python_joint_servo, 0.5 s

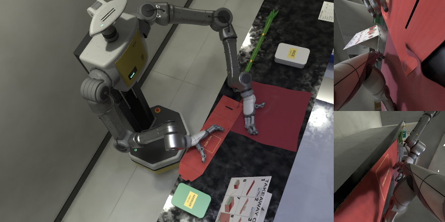R joints 7 14 -12 124 33 -66 -74, 612 -170 9, 78 -5 -63, 11 99 6, 104, tips 6 -39 114, 30 141 112, 7 143 112, -12 143 108. L joints 63 42 -88 86 11 -15 15, 767 63 -4, 71 2 -71, -9 99 -6, 104, tips 6 40 114, 24 -142 112, 7 -143 112, -11 -143 108. Torso joints 903. Base. Camera 846 -624 1451, -34 33 -88, 88 45 -17
right.servo_j([0.131, 0.241, -0.210, 2.161, 0.576, -1.147, -1.292])
right.gripper.move(0.104)
right.move_thumb(0.006, -0.039, 0.114)
right.move_index(0.030, 0.141, 0.112)
right.move_middle(0.007, 0.143, 0.112)
right.move_ring(-0.012, 0.143, 0.108)
left.servo_j([1.095, 0.742, -1.530, 1.496, 0.201, -0.264, 0.261])
left.gripper.move(0.104)
left.move_thumb(0.006, 0.040, 0.114)
left.move_index(0.024, -0.142, 0.112)
left.move_middle(0.007, -0.143, 0.112)
left.move_ring(-0.011, -0.143, 0.108)
torso.move(0.903)
base.move(0.000, 0.000, 0.000)

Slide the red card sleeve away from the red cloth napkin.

right.servo_j([0.241, 0.218, -0.208, 1.992, 0.536, -1.097, -1.263])
right.move_thumb(0.006, -0.040, 0.114)
right.move_index(0.026, 0.142, 0.112)
right.move_middle(0.007, 0.143, 0.113)
right.move_ring(-0.011, 0.143, 0.108)
left.servo_j([1.089, 0.735, -1.530, 1.485, 0.195, -0.267, 0.257])
left.move_thumb(0.006, 0.039, 0.115)
left.move_index(0.029, -0.137, 0.117)
left.move_middle(0.007, -0.142, 0.112)
